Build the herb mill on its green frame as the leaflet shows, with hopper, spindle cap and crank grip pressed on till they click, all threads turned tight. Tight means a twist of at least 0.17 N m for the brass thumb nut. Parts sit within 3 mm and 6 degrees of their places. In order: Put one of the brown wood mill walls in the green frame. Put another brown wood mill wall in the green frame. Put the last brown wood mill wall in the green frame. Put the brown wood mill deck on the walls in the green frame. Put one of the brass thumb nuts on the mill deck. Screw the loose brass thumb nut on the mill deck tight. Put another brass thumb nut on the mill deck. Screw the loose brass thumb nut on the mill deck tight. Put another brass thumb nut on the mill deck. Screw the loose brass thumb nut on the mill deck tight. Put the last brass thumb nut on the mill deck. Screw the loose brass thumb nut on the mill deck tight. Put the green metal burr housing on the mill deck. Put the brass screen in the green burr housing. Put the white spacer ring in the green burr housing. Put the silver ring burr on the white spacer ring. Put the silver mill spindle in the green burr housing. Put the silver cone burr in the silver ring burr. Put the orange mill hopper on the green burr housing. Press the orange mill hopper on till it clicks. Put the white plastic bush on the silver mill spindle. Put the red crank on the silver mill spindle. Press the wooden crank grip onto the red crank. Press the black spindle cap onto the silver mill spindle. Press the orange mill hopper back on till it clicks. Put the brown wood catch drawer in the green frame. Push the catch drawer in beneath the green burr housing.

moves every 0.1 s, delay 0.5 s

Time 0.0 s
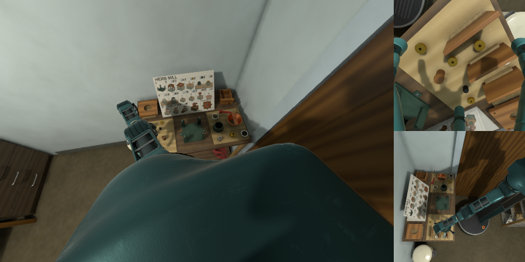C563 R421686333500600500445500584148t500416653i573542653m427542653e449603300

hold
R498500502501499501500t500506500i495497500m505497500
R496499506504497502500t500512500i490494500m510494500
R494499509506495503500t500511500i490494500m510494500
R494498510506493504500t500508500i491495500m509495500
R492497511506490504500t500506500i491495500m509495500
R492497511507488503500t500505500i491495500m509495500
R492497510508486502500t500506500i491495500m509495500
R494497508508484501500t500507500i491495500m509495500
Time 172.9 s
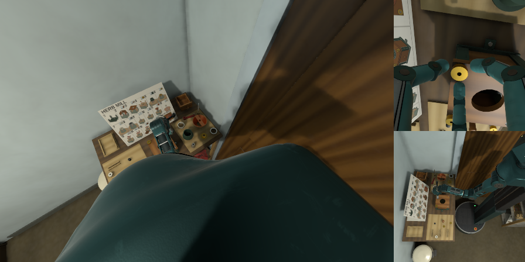C563 R447692347498600505521505402035t500474652i523513652m478513652e481636267

R463503456498500500500
R462503456
R463503456
R463503456499500499500
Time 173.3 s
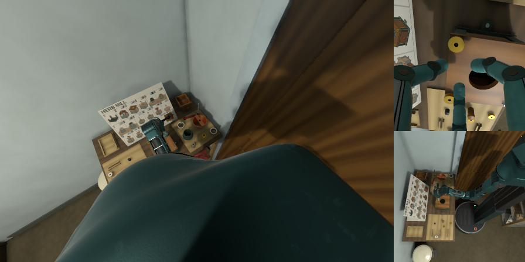C563 R437685335498600505521505402037t500473652i523514652m477513652e480638262

R463503455498500499500
R462503456
R463503456498500500500
R463504456
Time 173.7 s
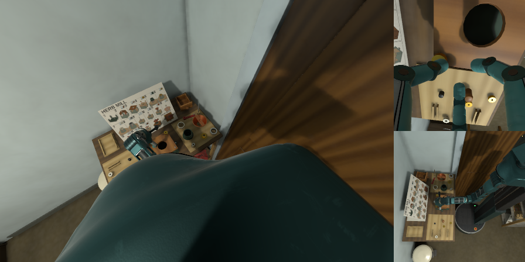C563 R424686319499600503521504402037t500473652i523514652m477513652e478638258

R464510458
R468519462499499500500
R477527472
R486532484499500500500
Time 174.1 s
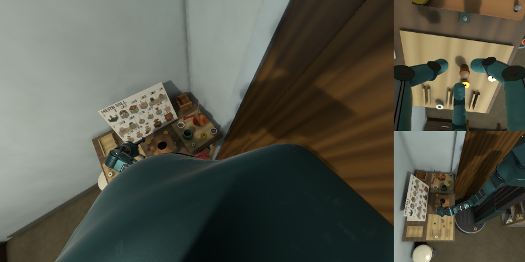C563 R407688299500600502521502402037t500473652i523514652m477513652e471637254

R495528494
R499520498
R500510500
R500504500
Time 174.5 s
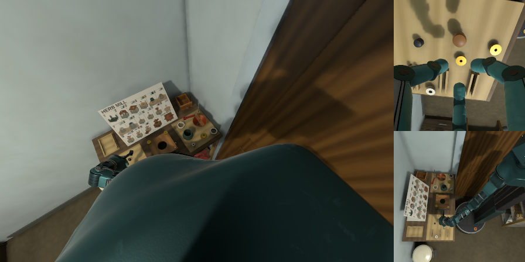C563 R394695284500600501522501402037t500473652i523514652m477513652e462635251

hold
hold
R500507500
R501515500499500500500
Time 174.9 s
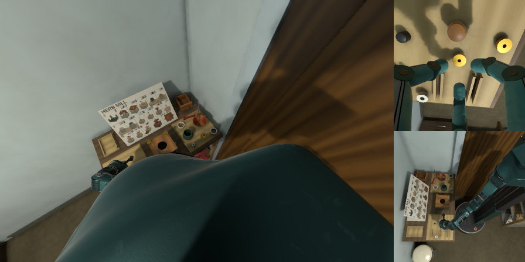C563 R393704282500600500521500402037t500473652i523514652m477513652e460634251

R501519500
R500518500
R500516500
R500512500
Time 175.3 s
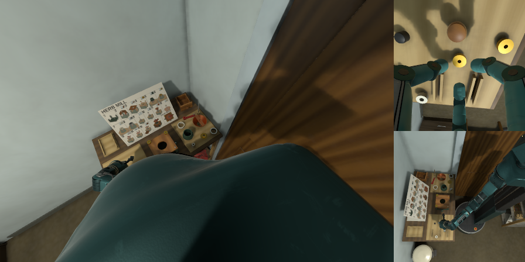C563 R393705282500600501521501402037t500473652i523514652m477513652e460634251

R500506500
hold
hold
Rt500503500i498499500m502499500
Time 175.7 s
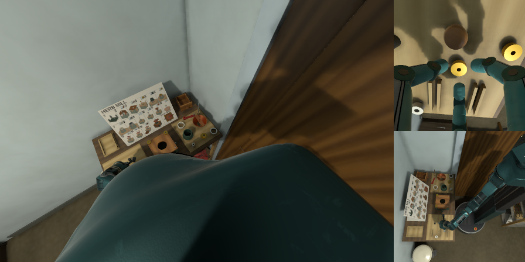C563 R393712282500600500521500402037t500473652i523514652m477513652e457633251

R500501500t500508500i493496500m507496500
Rt500504500i497498500m503498500
Rt500507497i491495496m509495496
Rt500502500i498499500m502499500
Rt500503501i497498501m502499501
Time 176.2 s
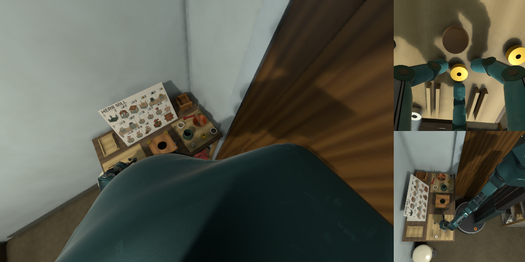C563 R393714282500600500521500402037t500473652i523514652m477513652e457632252

Rt500504498i494496497m506497497
Rt500513492i483490489m517490489
Rt500521487i474485481m526485481
Rt500520489i476486483m524486483
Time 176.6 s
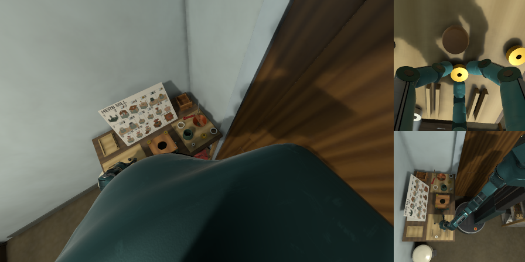C563 R393714282500600500521500402022t500481651i517510651m484510651e457632252

Rt500519490m524486484
hold
hold
hold
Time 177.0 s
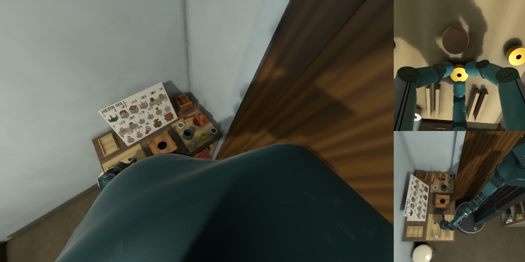C563 R393714282500600500521500402019t500482651i515509651m485509650e457632252

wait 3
R501492500
R501484500
R500481500
R500483500
R500490500
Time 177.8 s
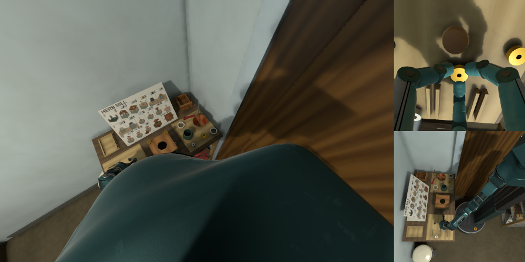C563 R393714282500600500521500402018t500483651i515509650m485509650e457632252

hold
hold
hold
hold
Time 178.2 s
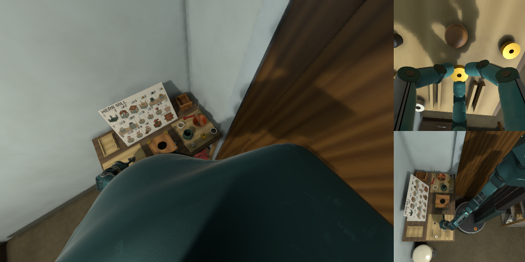C563 R393708282500600500521500402018t500483651i515509650m485509650e459633251

B496500499
B484500499
B467500499
B454500498
B447500496
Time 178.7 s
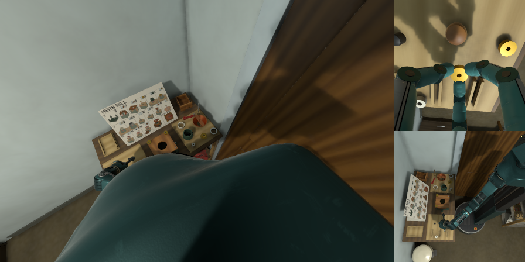C563 R393707282500600500521500402018t500483651i515509650m485509650e459634251

B447501496
B455501497
B469500499
hold
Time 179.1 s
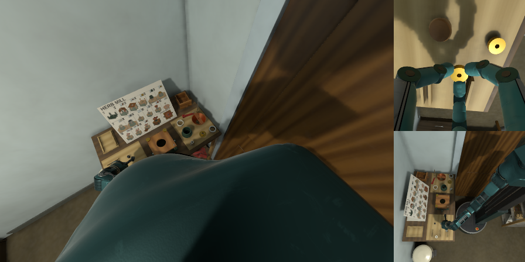C563 R394707281500600499521499402018t500483651i515509650m485509650e461633249

hold
hold
hold
hold
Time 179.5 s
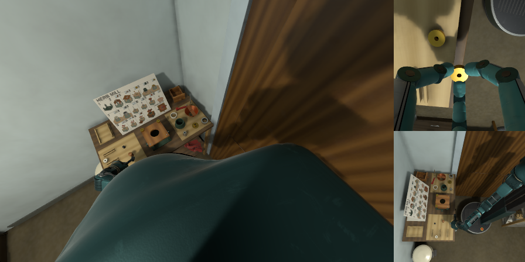C563 R392706283500600500521500402018t500483651i515509650m485509650e458634253

hold
hold
hold
hold
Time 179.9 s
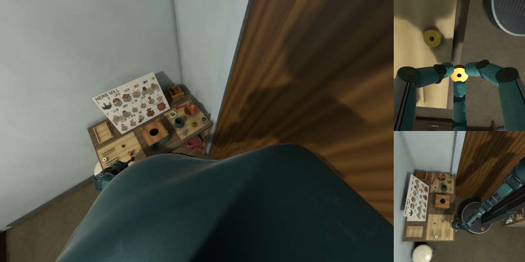C563 R393707281500600499521499402018t500483651i515509650m485509650e460633250

hold
R501498500
R502489500
R504479503
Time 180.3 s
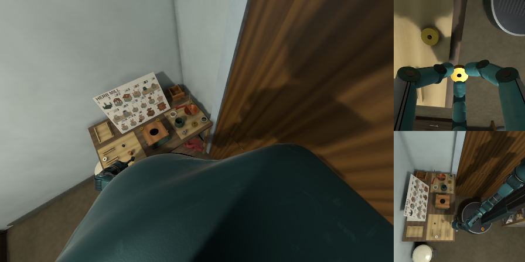C563 R393707282500600500521500402018t500483651i515509650m485509650e459634252

R510473513
R520473524m523486485
R529480534
R533487539
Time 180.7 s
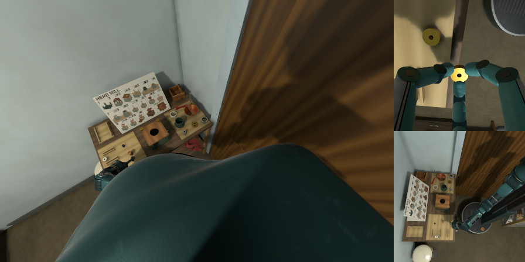C563 R393706282500600500521500402018t500483651i515509650m485509650e460634251

R535491541
R535492541
R535492540
R534492541
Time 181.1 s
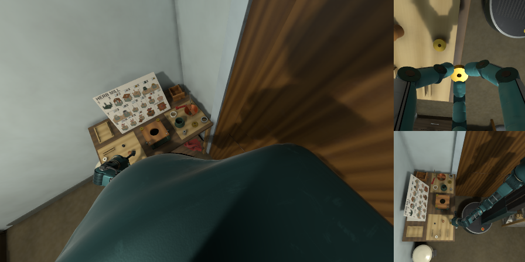C563 R399696288500600500521500402018t500483651i515509650m485509650e465635252

R535492541
R534492541
R534491541
R534491541i477486484m523485485
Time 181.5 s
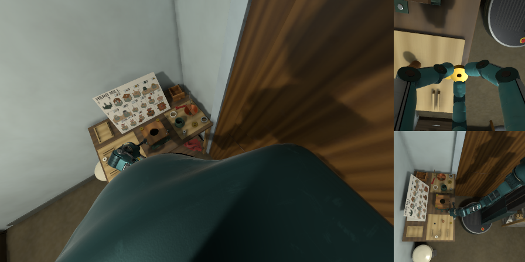C563 R412692305500600499522499402018t500483651i515509650m485509650e473638255

R534492540i477486484m523485485
R533493538i477486484m523485485
R529493534501500500500i477486484m523485484
R525495529i477486484m523485484
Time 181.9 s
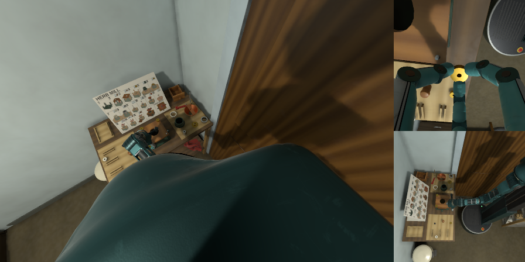C563 R427689322500600499521499402018t500483651i515509650m485509650e477638258

R519501522i477486484m523485484
R513508515i477486484m523485484
R506510507i477486484m523485484
R502508503i477486484m523485484
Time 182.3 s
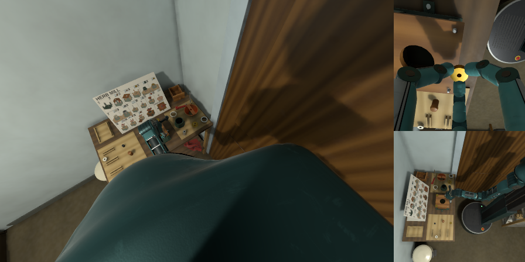C563 R440686338500600499522499402018t500483651i515509650m485509650e479637265

R500505500i477486484m523485484
Ri477486484m523485484
Ri477486484m523485484
Ri477486484m523485484
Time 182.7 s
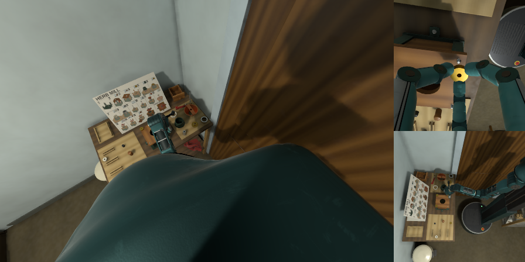C563 R448687346500600500522500402018t500483651i515509650m485509650e480636270

R500501500i477486484m523485484
R500504499502500500500i477486484m523485484
R500507499503501501500i477486484m523485484
R500508499i477485484m523485484
R500506500501501501500i477485484m523485484
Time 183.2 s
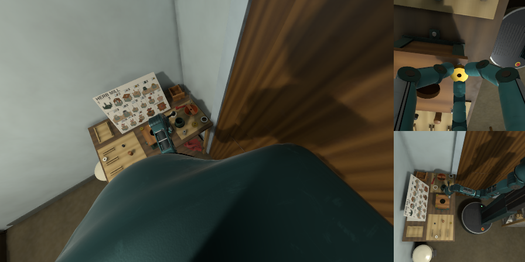C563 R448689346500600500521500402018t500483651i515509650m485509650e480636270

R500505500i477485484m523485484
R500504500i477485484m523485484
R500503500i477485484m523485484
Ri477486484m523485484
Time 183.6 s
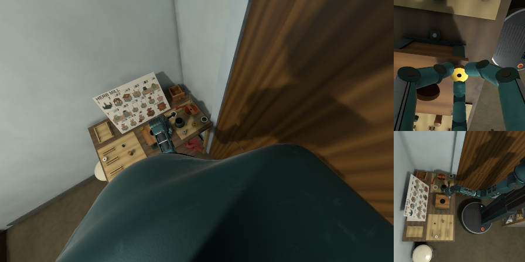C563 R448691346499600503521503402018t500483651i515509650m485509650e481636268

Ri477485484m523485484
Ri477485484m523485484
R501501500500501500500i477486484m523485484
R501500500501508500500i477486484m523485484
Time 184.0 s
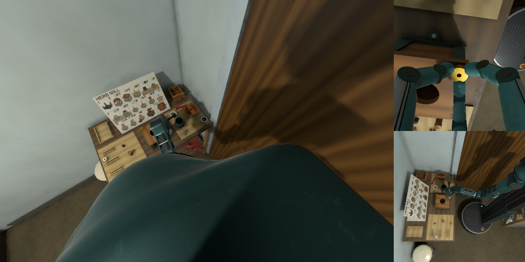C563 R448693346499600503520503402018t500483651i515509650m485509650e481636268

R500500500500516500500i477486484m523485484
R500501500500527501500i477486485m523485484
R501501500499536501500i477486485m523485484
R500501500499545502500i477486485m523485484
R500501500499552502500i477486485m523484484
R500501500499556501500i477486485m523484484
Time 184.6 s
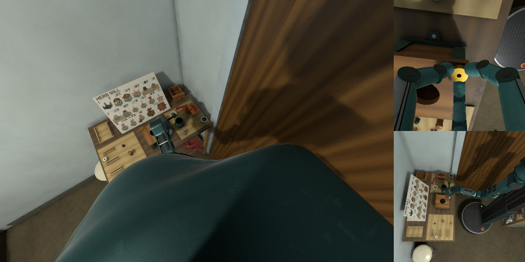C563 R448693346499600503516504401018t500482651i515509650m485509650e481636268

R500501500499557501500i477486485m523484484
R500500500499558502500i477486485m523484484
R500500500499558502500i477486485m523484484
R500501501499557502500i477486485m523484484
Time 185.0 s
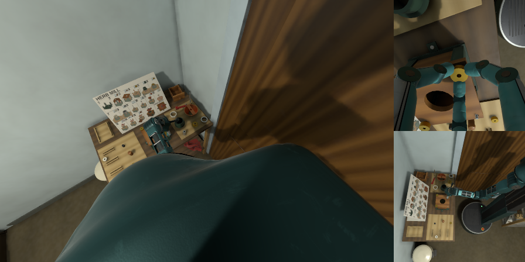C563 R448693346498600503460502408018t500483651i515508650m485509650e475634273

R500500501498556502500i477486485m523484484
R501500500499557502500i477486485m523484484
R500500500499557502500i477486484m523484483
R501500501499557502500i477486484m523484483
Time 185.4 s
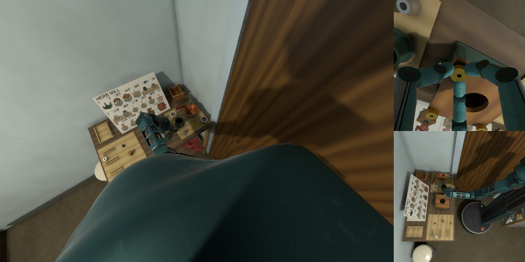C563 R448693346498600504406500465018t500483651i515508650m485509651e467626284

R501500501499557503500i477486484m523484483
R501500500499557503500i477485484m523484483
R501500500499558503500i477485484m523484483
R501500501499558503500i477485484m523484483
